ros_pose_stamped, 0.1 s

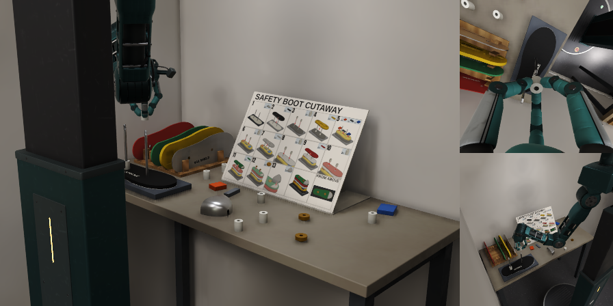R 355 303 291, 0 0 -100, -99 17 0, 16, tips 0 -16 152, 14 8 152, -14 8 152. Base. Camera -824 -1047 662, 73 63 -27, 65 -76 0
pose: {position: {x: 0.3549, y: 0.3026, z: 0.2914}, orientation: {x: -0.644, y: 0.765, z: 0.000, w: 0.001}}
gripper: {position: 0.0158}
thumb: {thumb_x: 0.0000, thumb_y: -0.0162, thumb_z: 0.1521}
index: {index_x: 0.0144, index_y: 0.0083, index_z: 0.1522}
middle: {middle_x: -0.0136, middle_y: 0.0078, middle_z: 0.1524}
base: {forward: 0.0000, left: 0.0000, turn_left: 0.000}

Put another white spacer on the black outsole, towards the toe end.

pose: {position: {x: 0.3550, y: 0.3027, z: 0.2893}, orientation: {x: -0.644, y: 0.765, z: 0.000, w: 0.001}}
gripper: {position: 0.0011}
thumb: {thumb_x: 0.0000, thumb_y: -0.0058, thumb_z: 0.1472}
index: {index_x: 0.0024, index_y: -0.0007, index_z: 0.1452}
middle: {middle_x: -0.0006, middle_y: -0.0002, middle_z: 0.1454}
